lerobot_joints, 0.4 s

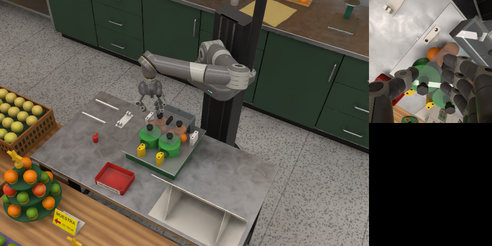R joints -62 71 -100 126 36 105 116, 465 -38 244, 0 0 -100, -82 57 0, 42, tips 0 -34 176, 30 31 178, 0 32 178, -30 32 178. Torso joints 810. Base. Camera 1384 1008 1572, -52 -46 -72, -69 72 4
{"j1.pos": -61.9, "j2.pos": 71.4, "j3.pos": -100.3, "j4.pos": 126.0, "j5.pos": 35.9, "j6.pos": 105.5, "j7.pos": 115.9, "grip.pos": 28, "thumb_x.pos": 0.0, "thumb_y.pos": -33.9, "thumb_z.pos": 175.7, "index_x.pos": 30.3, "index_y.pos": 31.0, "index_z.pos": 178.1, "middle_x.pos": 0.0, "middle_y.pos": 31.6, "middle_z.pos": 178.0, "ring_x.pos": -30.3, "ring_y.pos": 31.5, "ring_z.pos": 178.0, "t1.pos": 810.1, "forward.pos": 0.0, "left.pos": 0.0, "turn_left.pos": 0.0}

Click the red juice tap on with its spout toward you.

{"j1.pos": -51.4, "j2.pos": 63.6, "j3.pos": -89.0, "j4.pos": 117.7, "j5.pos": 39.5, "j6.pos": 92.3, "j7.pos": 85.7, "grip.pos": 28, "thumb_x.pos": 0.0, "thumb_y.pos": -33.1, "thumb_z.pos": 175.7, "index_x.pos": 30.3, "index_y.pos": 30.9, "index_z.pos": 177.8, "middle_x.pos": 0.0, "middle_y.pos": 30.9, "middle_z.pos": 178.7, "ring_x.pos": -30.3, "ring_y.pos": 31.7, "ring_z.pos": 177.9, "t1.pos": 810.1, "forward.pos": 0.0, "left.pos": 0.0, "turn_left.pos": 0.0}
